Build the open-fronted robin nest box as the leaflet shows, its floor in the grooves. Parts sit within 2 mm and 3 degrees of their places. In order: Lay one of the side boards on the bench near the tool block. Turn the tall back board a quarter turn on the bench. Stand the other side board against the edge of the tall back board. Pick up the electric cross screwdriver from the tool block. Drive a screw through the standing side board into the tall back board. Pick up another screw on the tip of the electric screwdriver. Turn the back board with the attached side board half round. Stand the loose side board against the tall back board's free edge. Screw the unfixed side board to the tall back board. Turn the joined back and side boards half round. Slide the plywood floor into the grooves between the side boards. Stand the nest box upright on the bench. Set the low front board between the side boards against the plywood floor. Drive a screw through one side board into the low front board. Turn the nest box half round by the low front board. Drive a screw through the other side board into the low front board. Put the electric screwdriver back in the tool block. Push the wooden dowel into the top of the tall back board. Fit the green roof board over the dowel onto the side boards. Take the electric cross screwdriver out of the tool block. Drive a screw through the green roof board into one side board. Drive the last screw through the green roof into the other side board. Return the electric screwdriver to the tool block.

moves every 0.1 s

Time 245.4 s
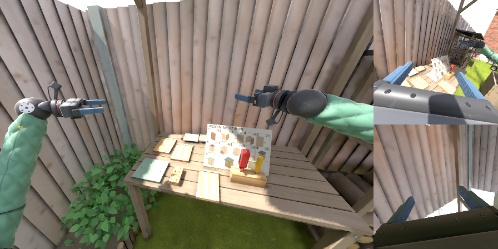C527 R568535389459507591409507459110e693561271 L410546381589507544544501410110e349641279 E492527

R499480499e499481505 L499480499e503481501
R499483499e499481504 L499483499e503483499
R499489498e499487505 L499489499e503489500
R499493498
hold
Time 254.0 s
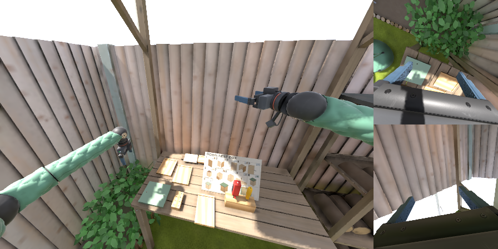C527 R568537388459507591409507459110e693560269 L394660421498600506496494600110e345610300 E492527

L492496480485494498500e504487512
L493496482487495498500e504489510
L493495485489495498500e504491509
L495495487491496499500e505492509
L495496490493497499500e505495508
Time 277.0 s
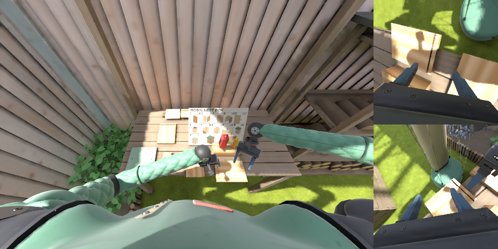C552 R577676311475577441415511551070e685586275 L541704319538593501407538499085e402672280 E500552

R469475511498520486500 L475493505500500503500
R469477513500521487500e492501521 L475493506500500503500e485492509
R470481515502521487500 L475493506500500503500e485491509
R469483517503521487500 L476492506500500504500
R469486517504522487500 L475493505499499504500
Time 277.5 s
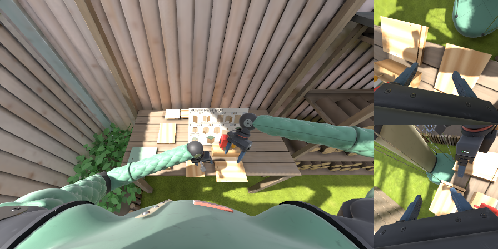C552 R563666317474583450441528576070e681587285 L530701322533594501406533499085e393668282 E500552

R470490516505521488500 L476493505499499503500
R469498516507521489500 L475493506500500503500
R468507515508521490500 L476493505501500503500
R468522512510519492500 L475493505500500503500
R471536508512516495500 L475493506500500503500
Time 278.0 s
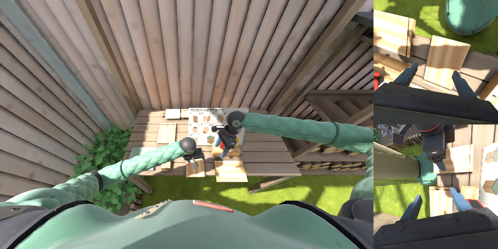C552 R546668327477593472483524595070e673594296 L517698326527596501404527498085e385664282 E500552

R476546504512511498500 L478495506500500503500
R481551501512507500500 L481500504500500503500e489491505
R484552499512504501500 L488505502
R486551499511504501500e488528496 L493508501
R490543499508503501500e489523497 L497509499
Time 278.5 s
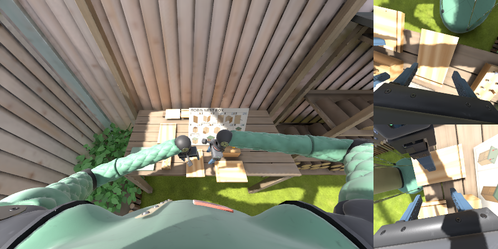C552 R536694328475597495496504600070e666610296 L509699328523597501403523498085e380661282 E500552

R494532499505501501500e492516498 L499509499
R498520499 L500508499
R499515498 L499506499
R500509499 L499503499
hold
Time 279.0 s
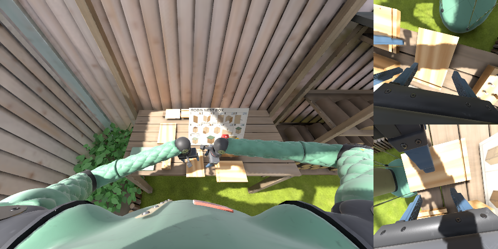C552 R534705328474597499497500600070e664615294 L509703328523597500403523498085e379661281 E500552

hold
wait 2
R500506498 L500506499
R500514498500501499500 L500514499
R500520498 L500520499
R500521498 L500521499
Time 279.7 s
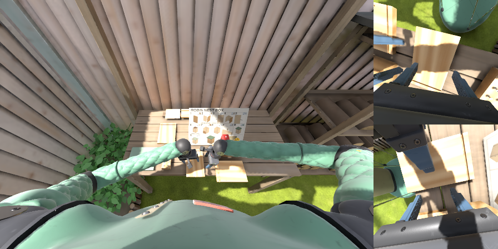C552 R535711328475597499498500600070e663618294 L509708328523597501403523498085e380662280 E500552

R500521498 L500521498
R500518499 L500518498
R499514499 L499515499
R499510499 L500510500
R495505499 L503505500
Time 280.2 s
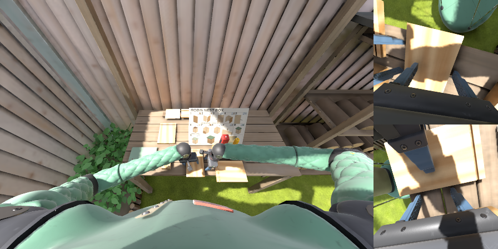C552 R535720328475597499498500600070e661622293 L509717328523597500403523498085e381664277 E500552

R491501499 L508501499
R489498499 L510498499
R489497499 L509497499500501500500e509501509
R489491499 L509491499e507499509
R489485499 L509484499
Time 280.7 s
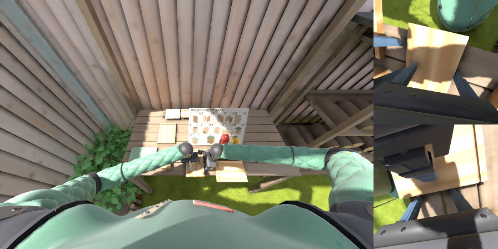C552 R533720328477597499498500600070e659623294 L511718328520598500402520498090e384664280 E500552

R489481498 L509480498
R489481497 L509481497
R489486498500500504500 L509487497500500496505
L509493498
hold
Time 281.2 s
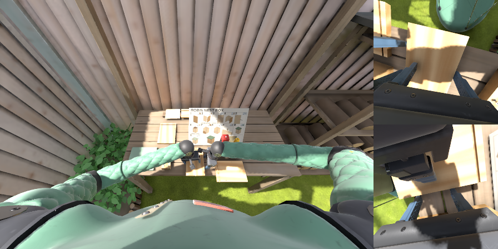C552 R533714328477597499499500600070e660621295 L511712328518598500402518498089e384664281 E500552

hold
hold
hold
R488497496500504504500 L507497499501504495500
R486497494500509504500 L506497500501509495500
R484498493501513503500e495511496 L504497502500513495500
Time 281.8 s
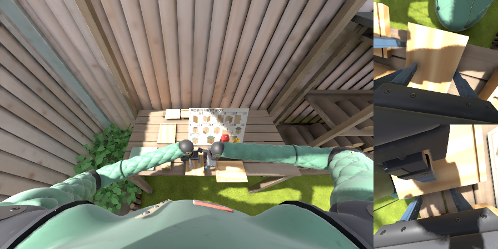C552 R533714327477597501505500600070e660622294 L510712329519598499402519504089e383662283 E500552

R483498492501516503500 L503497502499516495500
R481497493501518504500 L503497502499518495500
R481497494501518504500 L503497501499518496500
R481497495501517503500 L503497501499518496500
R481497496501517503500 L503498500499518495500
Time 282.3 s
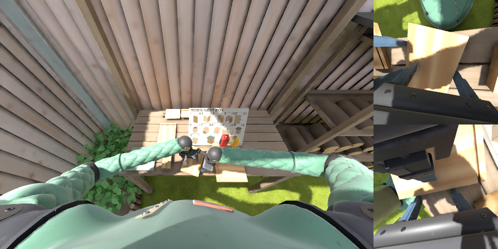C552 R529714324479597508534499594070e658629289 L508711332517598493408519534089e380657291 E500552

R481497496501518504500 L503498500499518495500
R481497497502518504500 L503498499498518496500
R481497499502518503500 L503497499498518496500e501490517
R480497500502518502500 L503498499498518497500
R480497501502518503500e483519497 L502498498498518497500
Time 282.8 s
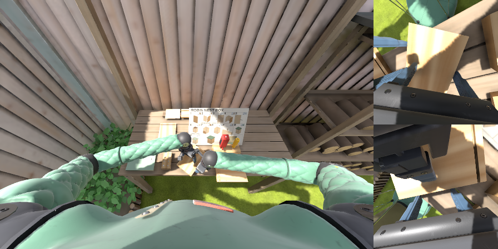C552 R523714321482597514562500578070e652638284 L506711335515598488423519561089e379651299 E500552

R480497501502518503500 L502498497497518497500
R481497503503518502500 L502499497497518497500
R481497503503518502500 L502499497497518497500
R481497504503519502500 L502499497497519497500
R482497505503519502500 L501499496497519497500
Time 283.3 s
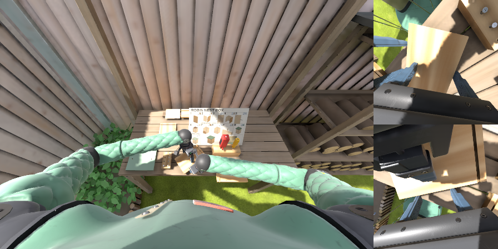C552 R516714319488597520584500554070e644648280 L504711338510598484447519582088e380646306 E500552

R481497506503518502500 L501498496497519498500
R482497508503518501500 L500499496497518498500
R483497508503518501500e476518498 L501499496497518498500
R483497509503519501500e476517499 L500500496496518499500
R484498510503519501500 L500500495496518499500
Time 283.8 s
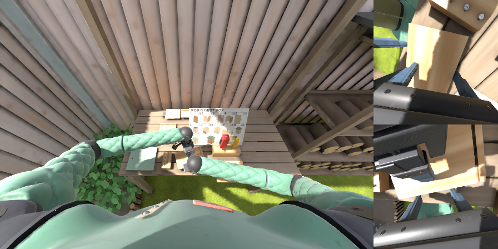C552 R509714319494597522596499528070e633659276 L503711341506598482473519594088e381641313 E500552

R485498510503518501500 L500501495497518499500
R487502510504515501500 L499505494497515499500
R491508510504511500500 L499510493496511500500
R496511509503507500500 L500513492496507500500
R499510508 L501513491
